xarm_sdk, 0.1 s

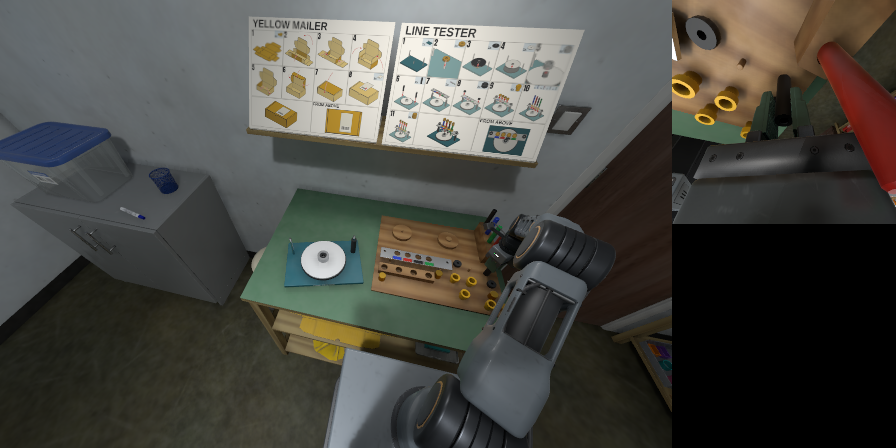R 566 -252 71, -1 1 -100, 59 -81 -1, 19. Base. Camera 17 184 774, 65 15 -74, 22 -98 0
arm.set_servo_cartesian([566.1, -251.9, 70.8, -179.4, 0.2, 36.2])
arm.set_gripper_position(171)
base.move(0.0, 0.0, 0.0)

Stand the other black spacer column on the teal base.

arm.set_servo_cartesian([563.2, -243.4, 95.7, -179.4, 0.1, 36.2])
arm.set_gripper_position(80)
base.move(0.2, 0.0, 0.0)
